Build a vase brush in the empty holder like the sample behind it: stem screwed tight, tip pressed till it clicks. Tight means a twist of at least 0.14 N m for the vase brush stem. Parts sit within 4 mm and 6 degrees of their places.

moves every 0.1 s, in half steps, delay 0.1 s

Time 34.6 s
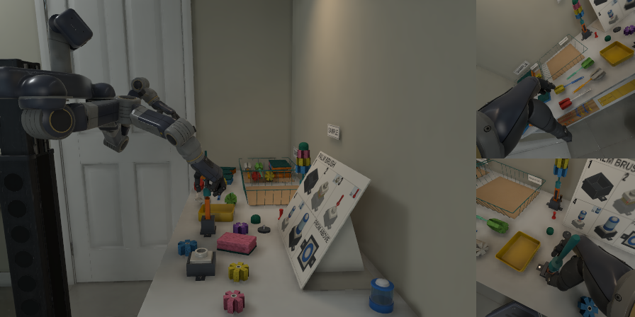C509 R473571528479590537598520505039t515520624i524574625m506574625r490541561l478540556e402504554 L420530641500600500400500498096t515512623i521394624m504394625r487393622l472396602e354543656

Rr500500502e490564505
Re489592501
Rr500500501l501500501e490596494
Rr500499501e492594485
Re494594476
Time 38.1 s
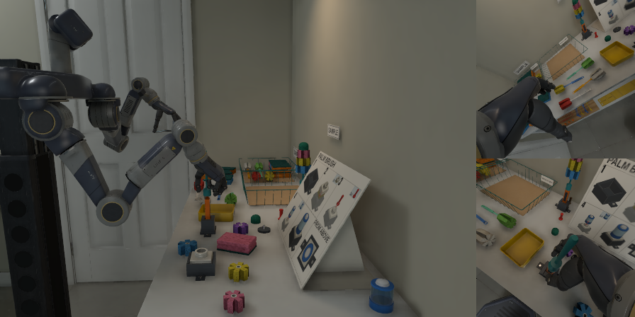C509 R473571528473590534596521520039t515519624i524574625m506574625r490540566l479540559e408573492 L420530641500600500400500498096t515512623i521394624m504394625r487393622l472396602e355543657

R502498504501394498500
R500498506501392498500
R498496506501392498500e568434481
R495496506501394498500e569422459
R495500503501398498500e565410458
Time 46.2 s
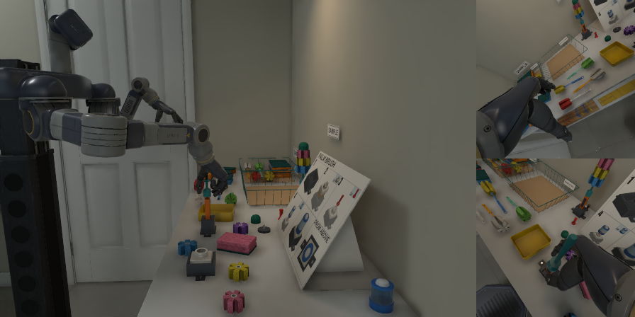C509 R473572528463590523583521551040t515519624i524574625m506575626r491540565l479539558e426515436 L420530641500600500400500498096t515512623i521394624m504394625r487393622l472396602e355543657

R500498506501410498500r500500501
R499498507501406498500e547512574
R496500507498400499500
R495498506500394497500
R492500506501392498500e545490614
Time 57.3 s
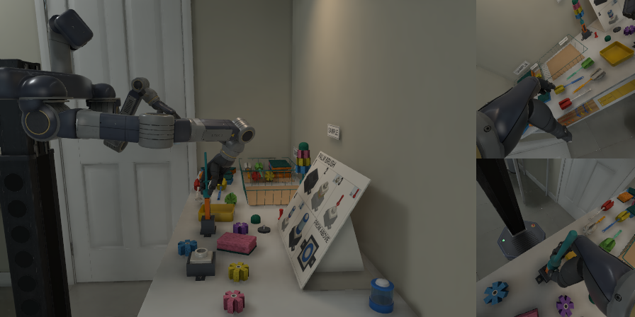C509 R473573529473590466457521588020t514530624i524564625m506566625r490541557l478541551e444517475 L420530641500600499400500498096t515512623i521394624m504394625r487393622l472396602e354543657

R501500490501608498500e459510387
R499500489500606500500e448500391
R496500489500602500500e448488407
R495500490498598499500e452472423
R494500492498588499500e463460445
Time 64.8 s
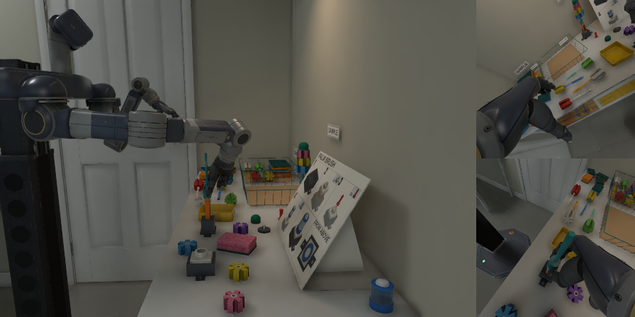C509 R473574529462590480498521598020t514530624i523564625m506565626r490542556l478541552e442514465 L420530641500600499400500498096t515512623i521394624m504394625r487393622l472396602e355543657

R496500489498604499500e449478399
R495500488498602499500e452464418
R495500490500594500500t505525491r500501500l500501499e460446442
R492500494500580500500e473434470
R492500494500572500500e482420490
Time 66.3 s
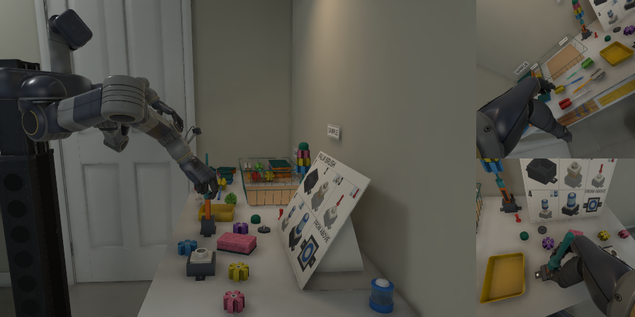C509 R472573528510590542576521439019t510530623i523563625m506566626r490543556l478542551e434496448 L420530641500600500400500498096t515512623i521394624m504394625r487393622l472396602e355543657

R496502499500552503500t513522492
R497502497499524502500t514522493
R497502497499508502500t515521493i499490497m499485493
hold
hold
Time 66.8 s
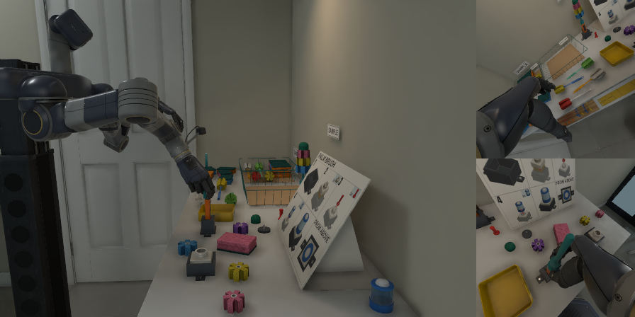C509 R472574528522590537554520419019t510530623i523563625m506566626r490543556l478542551e439498459 L420530641500600500400500498096t515512623i521394624m504394625r487393622l472396602e355543657

R498500499502516501500
R499500502502532501500
R499500502500538500500t513522493i497489496m499487495
R499500502500536500500e513510534
R500500500502524501500
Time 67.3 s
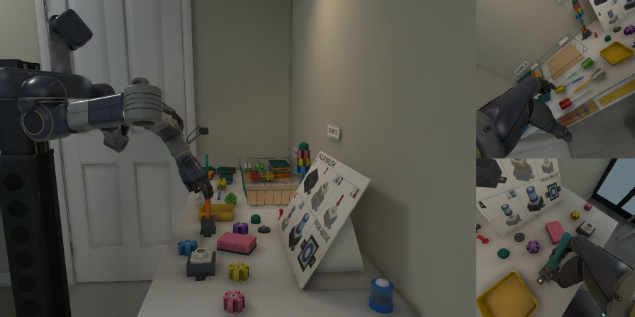C509 R472574528529590532536520409018t511530623i524563625m506564625r490543556l478542551e441500463 L420530641500600500400500498096t515512623i521394624m504394625r487393622l472396602e355543657

Rt515522493
hold
hold
R501500498500500500500t512516495i498491497m500491496
R501500498500494500500t504506499i499497499m500497499
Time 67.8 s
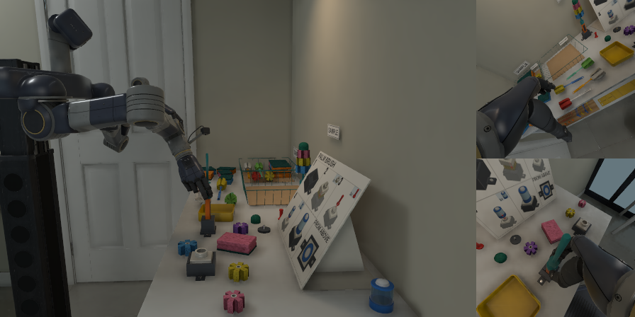C509 R472574528530590530530521407018t511530623i524564625m505564625r490543556l478542551e442500466 L420530641500600500400500498096t515512623i521394624m504394625r487393622l472396602e355543656

R503500497500480500500t500499500i500501500m500501500
R503500497500462500500t500498500i500502500m500502500e487488466
R504500495500438500500t500497500i500503500m500504500
R505500494500418500500t500496500i500504500m500505500e464480422
R504498495501408498500t502491500i500508500m500508500r500499502l501498503e455480417
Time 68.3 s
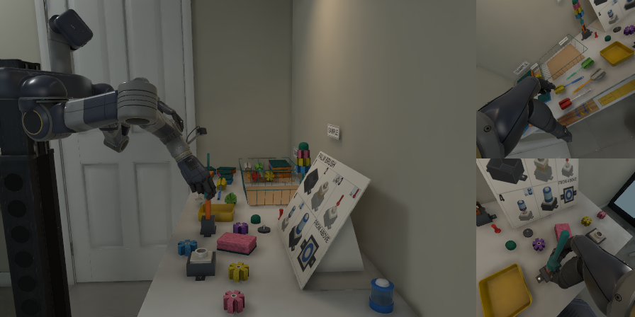C509 R473574528517591539563521425024t510528624i524567625m505567625r490543556l478542551e439498458 L420530641500600499400500498096t515512623i521394624m504394625r487393622l472396602e355543657

R503496497501408498500t503492501m501506500r500498506l500499503
R504498498500414500500t504495501r500499504l501498506e461488447
R504498501500422500500t503503501i500497500m501499500r500499508l501498507e472476468
R504496501501434498500t502513500i500488500m500489500
R504496501503450500500t501512500m500488500e489500485
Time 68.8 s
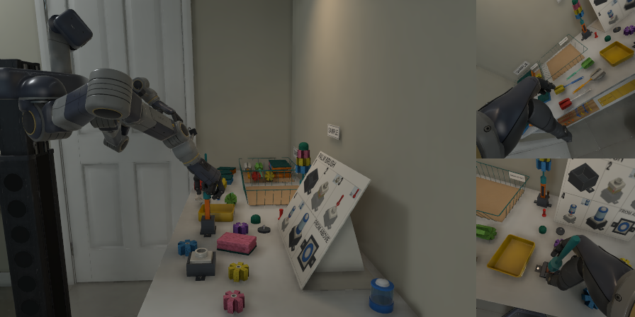C509 R473574528485591540597521488038t514520625i524573626m506574625r490541562l479540557e429493442 L420530641500600500400500498096t515512623i521394624m504394625r487393622l472396602e355543657

R503498500503470500500t500506500i499494500m500493500
Rt500503499i499499499m500499499
R498498499500498500500t501518494i499493497m500493496r500500498l500501498
Rt503530488i498487495m499487494r500500497l501500497
R496498499500514500500t503530488i498486496m499485494
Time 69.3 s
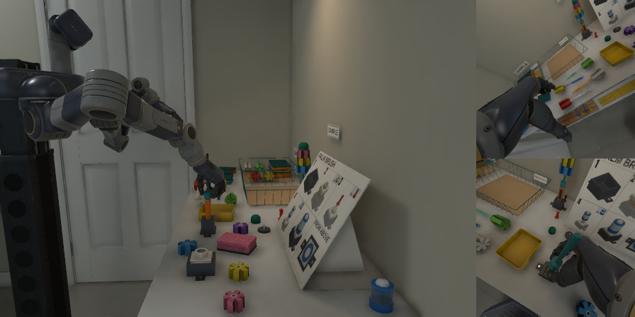C509 R473574528476590536597521512020t516530624i524563625m506567625r490541565l479539559e427494440 L420530641500600500400500498096t515512623i521394624m504394625r487393622l472396602e355543657

R494500498500534500500t501525491i498488496m500486495r500500497l501500497
R491502498499556502500t502527490i498487496m500485494r500500497e512514507
R491500498499574502500t504531487i498486495m500483493l500500497e520554507
R494500498500578500500t507534484i497485494m499480491r500500497l500500498
R495500496501570498500t510532486l500500498
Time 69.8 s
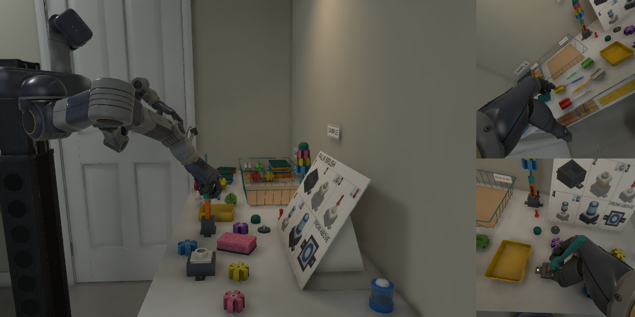C509 R472573528494590543592521467017t509532623i524561625m507568625r490540561l479539555e429498442 L420530641500600500400500498096t515512623i521394624m504394625r487393622l472396602e354543657

R495500496500554500500t514529487i497488495r500501497l500501498
R497500495500530500500t517528489
Rt518526490r500501498
Rt519525490i498489496m497479491r500501498l500501499
Rm497480491
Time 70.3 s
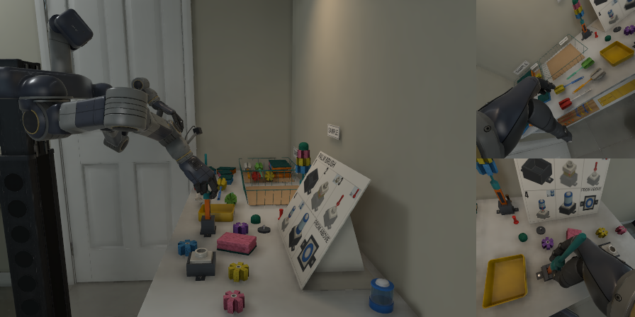C509 R473573528509590543578521440016t505533622i523560625m508569626r490541558l479540552e435502448 L420530641500600499400500498096t515512623i521394624m504394625r487393622l472396602e354543657

Rt512515496i499494498m498487496r500500499
Rt501503499i499499499m501498499r500500501l500499501
R496496489t499499500i500501500m501501500
R494490476t500498500i499503500m501503500r500500501e489484485
R491482461t501498500i500504500m501504500
R488472446499500502500t502495500i500507500m500506500r500499501l501500501
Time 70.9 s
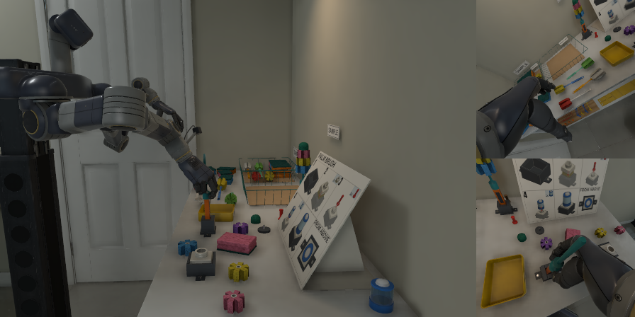C509 R472573526509590543577521440022t505529623i524563625m508570626r490542558l478540552e433501447 L420530641500600499400500498096t515512623i521394624m504394625r487393622l472396602e355543657

R487468444t505485501i500515500m499512499r500499504l501499502
R489476457t507486501m499508499l501499505e466478463
R492486472t507490501i500510500m499504499
R496492489m499499500r500500502
Rr500500502l500500502
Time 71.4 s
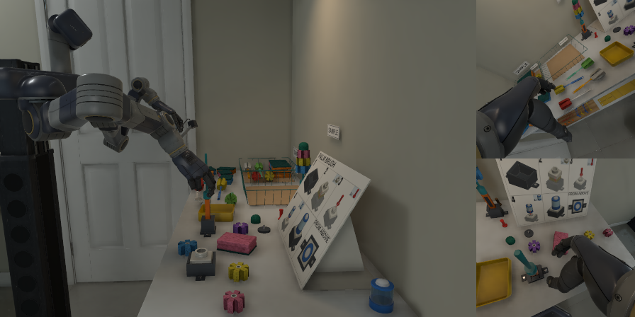C509 R470566514508590542577521440049t512516624i524578625m507581625r490540562l479539557e425495436 L420530641500600500400500498096t515512623i521394624m504394625r487393622l472396602e355543657

R498500499t501500500
Rr500500502
Rt501500500r500500502l500500501
hold
R495502493t501493500i500507500m500507500r500500502
R488510480498504496500t500486500i500514500m500514500
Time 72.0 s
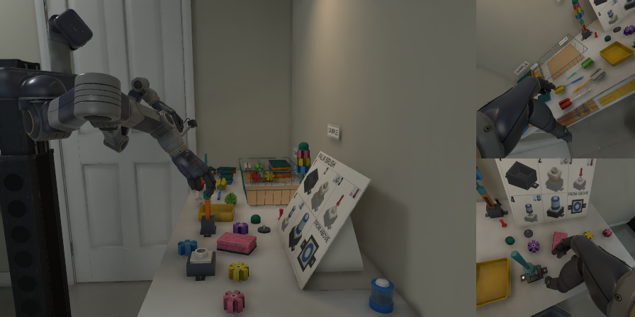C509 R470566514508590542577521440050t515514624i524579625m506580625r491540565l479539559e424495436 L420530641500600500400500498096t515512623i521394624m504394625r487393622l472396602e355543657

R478524461495508493500
R466538438492514491500e477510475
R456548421489518488500i500502500e472518471
R453556410488520487500e466530463
R454560412490520487500e452562454
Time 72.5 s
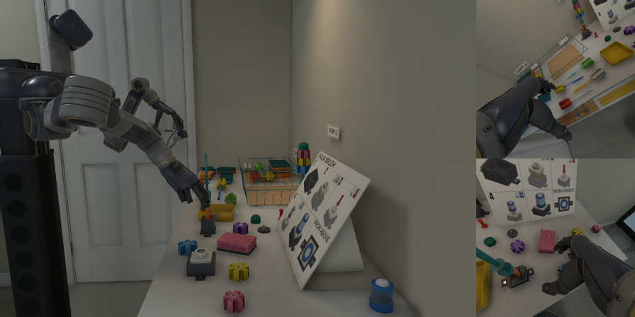C509 R463574501518592535572512432077t515501624i524593625m506593625r491540566l479539559e419498430 L420530641500600500400500498096t515512623i521394624m504394625r487393622l472396602e355543657

R464560428492516488500e447586458 Le503502500
R476554451493512489500e452590470
R490544478e466578487
R501530496e481554497
R503514500498502499500
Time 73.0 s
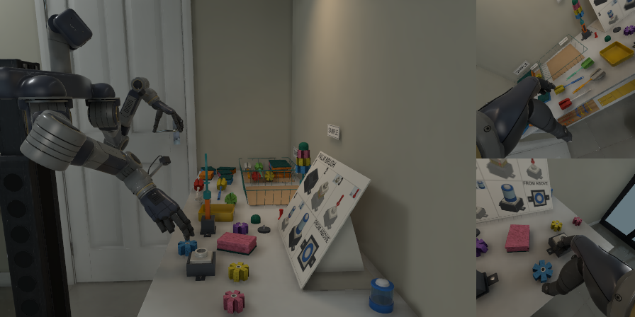C509 R456590484531591527563501423078t515500624i524593625m506593625r491540566l479539559e406518421 L420530641500600500400500498096t515512623i521394624m504394625r487393622l472396602e355543657

hold
R498500499500500500500
R498498499
R498498499
hold
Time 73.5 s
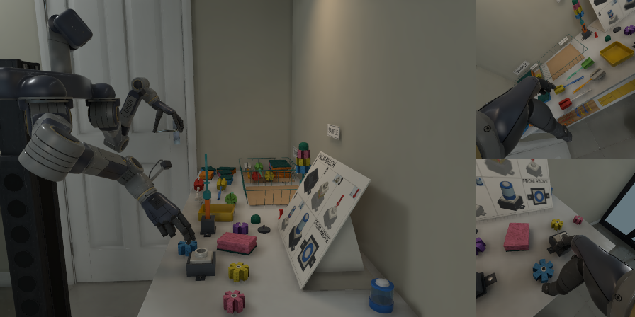C509 R457592484532591526563500422078t515500624i524593625m506593625r491540566l479539559e405521421 L420530641500600500400500498096t515512623i521394624m504394625r487393622l472396602e355543657

hold
R503512503e495526503
R508526506e490546505
R511536509e497548513
R512540510e499548517
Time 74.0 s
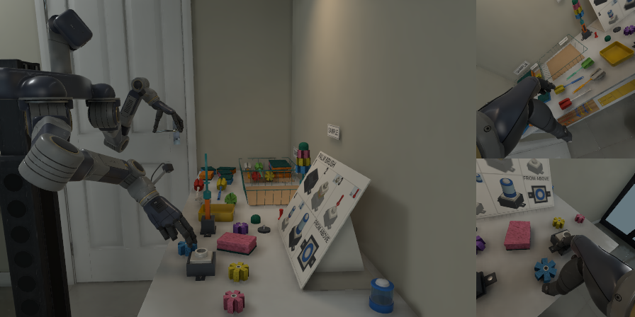C509 R458595485532591526563500422078t515500624i524593625m506593625r491540566l479539559e404527421 L420530641500600500400500498096t515512623i521394624m504394625r487393622l472396602e355543657

R511536509e494544513
R506526505500500500500e492534509
R502512501e495518506
hold
hold
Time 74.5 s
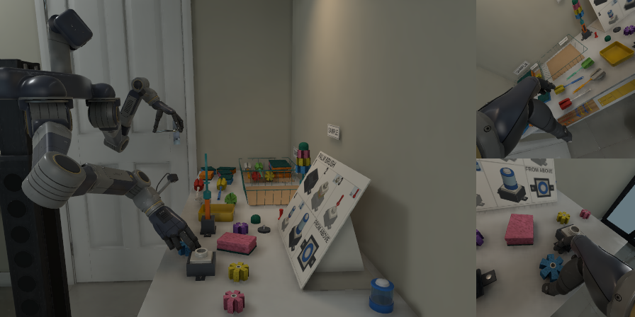C509 R460603487532591525563500422078t515500624i524593625m506593625r491540566l479539559e403536424 L420530641500600500400500498096t515512623i521394624m504394625r487393622l472396602e355543657

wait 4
R500498500
hold
hold
R498498499
hold
Rt500506500i500495500m500496500
R497502500t500507500i500494500m500495500
R497504500t500507500i500494500m500495500
Rt500506500i500494500m500495500
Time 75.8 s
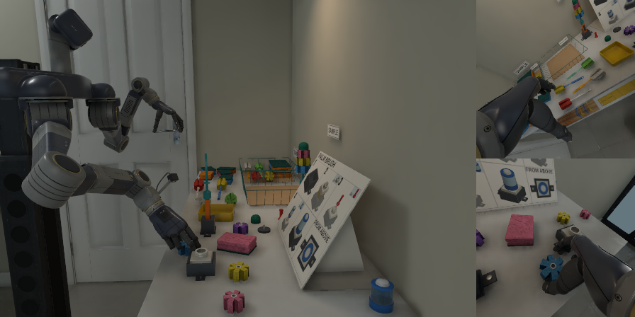C509 R460602487532591526563500422070t515504624i524589625m506591625r491540566l479539559e403536424 L420530641500600500400500498096t515512623i521394624m504394625r487393622l472396602e355543657

Rt500506500i500494500m500495500
Rt500505500i500494500m500495500
Rt500505500i500495500m500495500
Rt500505500i500495500m500495500
Ri500495500m500495500
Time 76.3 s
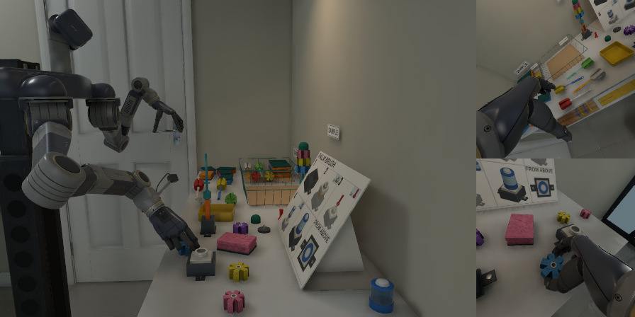C509 R460603487532591526563500422056t515512624i524582625m506584625r491540566l479539559e403536424 L420530641500600500400500498096t515512623i521394624m504394625r487393622l472396602e355543657

Rt500504500i500495500m500495500
Rt500499500i500501500m500495500
Ri500501500m500498500
Rt501504500i499498500r499500499l500501500
R499496502t501508500i499496500r500500497l501501498
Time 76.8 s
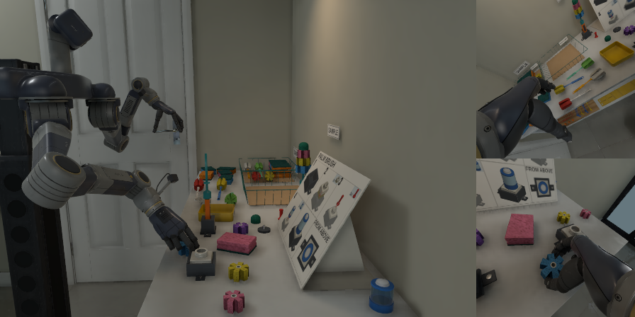C509 R460603487532591526563500422050t514513624i524579625m506578625r491540566l479539559e403536424 L420530641500600500400500498096t515512623i521394624m504394625r487393622l472396602e355543657

R499482502
R499464502500498500500i500496500m500497500r500500497l501500497
R500440506500494500500m500496499r500500497e508470494
R503418515500490500500l500500498e516456493
R507404529499482502500r500500497l500500498e524448497
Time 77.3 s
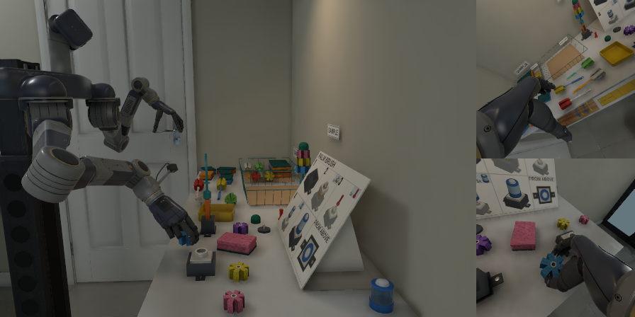C509 R461593489531591527565500424047t515515624i524578626m506578626r490540562l479539556e404533423 L420530641500600500400500498096t515512623i521394624m504394625r487393622l472396602e355543657

R510396537499476502500e526446501
R512392542499474502500e527442502
R511392540500474500500t500506499r499501499l500501499e523438504
R511394540500474500500e520442507
R511394540500474500500e519444508
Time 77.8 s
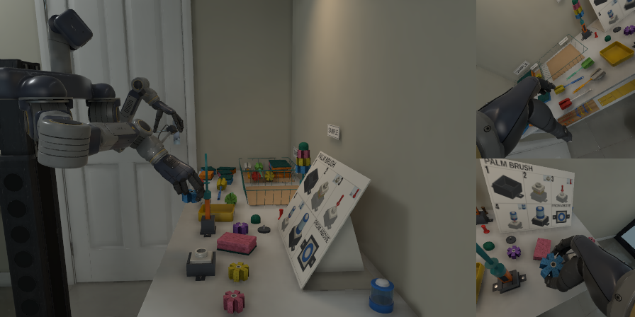C509 R464563499523592532580500441047t515515624i524577626m506578625r490541559l479540554e411517423 L420530641500600500400500498096t515512623i521394624m504394625r487393622l472396602e355543657

R511394540501474498500e515446510 Le499500502
R511396543503474500500e515452510
R512408542503478500500e518458515
R512426542501482498500
R512454536501488498500
